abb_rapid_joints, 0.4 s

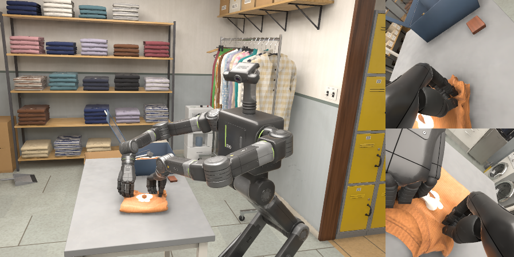R joints 65 50 -70 89 93 -56 -36, 514 -200 21, 1 0 -100, 41 91 0, 0, tips 14 40 125, 21 50 126, 3 50 124, -13 47 121, -28 49 109. L joints 84 8 -99 89 89 -43 -13, 390 -150 22, 0 0 -100, 3 100 0, 0, tips 15 -37 125, 23 -51 126, 3 -52 126, -13 -47 121, -28 -49 109. Torso joints 272. Base. Camera 982 1107 713, -50 -83 -26, -86 51 4
T_ROB_R: MoveAbsJ [65.4,50.2,-69.6,89.5,92.9,-56.5,-36.2], vmax, fine, tool0;
T_ROB_R: g_MoveTo 0.0;
T_ROB_R: Set_thumb [13.9,39.7,125.0];
T_ROB_R: Set_index [21.0,50.2,125.6];
T_ROB_R: Set_middle [3.5,50.1,124.5];
T_ROB_R: Set_ring [-12.9,47.3,121.4];
T_ROB_R: Set_little [-28.0,49.4,109.4];
T_ROB_L: MoveAbsJ [84.3,7.7,-99.4,88.8,88.9,-42.6,-13.1], vmax, fine, tool0;
T_ROB_L: g_MoveTo 0.0;
T_ROB_L: Set_thumb [14.5,-36.9,125.0];
T_ROB_L: Set_index [22.7,-50.9,125.9];
T_ROB_L: Set_middle [3.3,-52.2,126.2];
T_ROB_L: Set_ring [-12.5,-47.1,121.5];
T_ROB_L: Set_little [-27.7,-49.0,109.3];
Set_torso [272.4];
Set_base [0.0,0.0,0.0];

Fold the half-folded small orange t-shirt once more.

T_ROB_R: MoveAbsJ [66.6,50.2,-69.1,90.3,92.8,-57.8,-34.7], vmax, fine, tool0;
T_ROB_R: Set_thumb [18.7,70.8,110.6];
T_ROB_R: Set_index [19.6,32.4,117.3];
T_ROB_R: Set_middle [4.4,43.1,120.8];
T_ROB_R: Set_ring [-12.9,47.2,121.4];
T_ROB_R: Set_little [-27.9,49.4,109.4];
T_ROB_L: MoveAbsJ [85.5,8.5,-98.6,90.2,89.5,-43.8,-12.4], vmax, fine, tool0;
T_ROB_L: Set_thumb [18.0,-67.9,111.0];
T_ROB_L: Set_index [18.9,-33.1,117.6];
T_ROB_L: Set_middle [4.8,-43.0,121.7];
T_ROB_L: Set_ring [-12.3,-46.4,122.0];
T_ROB_L: Set_little [-27.7,-48.9,109.3];
Set_base [0.2,0.0,0.0];
